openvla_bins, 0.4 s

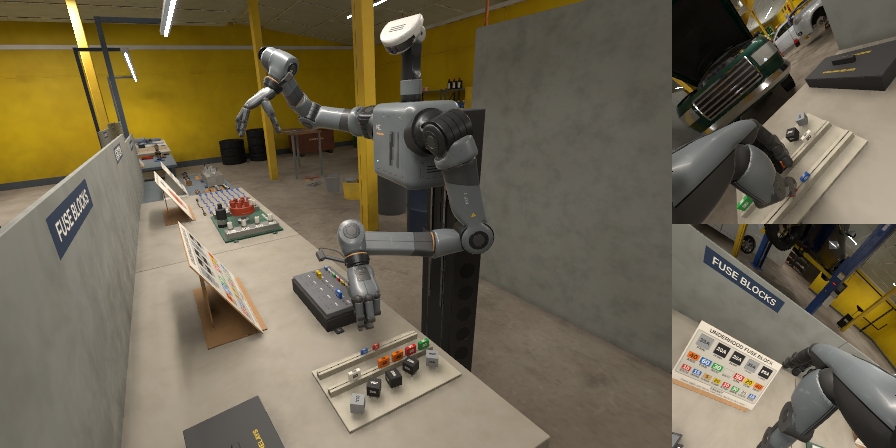R -246 -301 1128, 6 94 33, -96 15 -24, 96, tips 17 -13 122, 29 106 123, 6 107 125, -18 107 121. L 63 242 867, 8 97 24, -24 -22 94, 13, tips 17 -32 123, 25 -62 125, 6 -62 125, -13 -40 66. Base. Camera 626, -6 -94 -33

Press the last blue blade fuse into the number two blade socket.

128 128 128 128 128 128 255 128 128 128 128 128 128 128 128 128 128 128 128 131 157 125 125 92 114 35 128 128 128 128 128 128 128 128 128 128 128 128 128 128 128
